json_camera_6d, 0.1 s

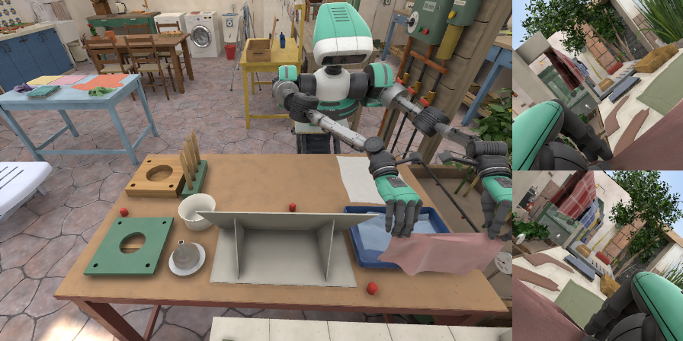R 355 146 575, 5 99 10, 4 10 -99, 0, tips 16 32 124, 19 47 125, 3 46 125, -13 47 121, -28 49 109. L 558 147 563, -8 99 11, 20 -9 98, 1, tips 14 -39 123, 23 -50 126, 4 -59 124, -13 -47 122, -28 -49 109. Base. Camera 696, -3 -77 -63
{"right": {"position": [0.355, 0.146, 0.575], "rotation": [0.998, -0.057, 0.038, 0.043, 0.096, -0.994], "gripper": 0.000, "thumb": [0.016, 0.032, 0.124], "index": [0.019, 0.047, 0.125], "middle": [0.003, 0.046, 0.125], "ring": [-0.013, 0.047, 0.121], "little": [-0.028, 0.049, 0.109]}, "left": {"position": [0.558, 0.147, 0.563], "rotation": [-0.976, -0.101, 0.191, 0.200, -0.092, 0.975], "gripper": 0.001, "thumb": [0.014, -0.039, 0.123], "index": [0.023, -0.050, 0.126], "middle": [0.004, -0.059, 0.124], "ring": [-0.013, -0.047, 0.122], "little": [-0.028, -0.049, 0.109]}, "base": [0.000, 0.000, 0.000]}

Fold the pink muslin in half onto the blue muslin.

{"right": {"position": [0.356, 0.165, 0.585], "rotation": [0.998, -0.058, 0.038, 0.042, 0.077, -0.996], "gripper": 0.000, "thumb": [0.017, 0.047, 0.119], "index": [0.019, 0.038, 0.120], "middle": [0.005, 0.042, 0.122], "ring": [-0.013, 0.047, 0.121], "little": [-0.027, 0.049, 0.109]}, "left": {"position": [0.559, 0.165, 0.574], "rotation": [-0.976, -0.096, 0.194, 0.202, -0.074, 0.977], "gripper": 0.000, "thumb": [0.017, -0.051, 0.119], "index": [0.020, -0.038, 0.120], "middle": [0.004, -0.058, 0.124], "ring": [-0.013, -0.048, 0.122], "little": [-0.028, -0.050, 0.109]}, "base": [0.000, 0.000, 0.000]}
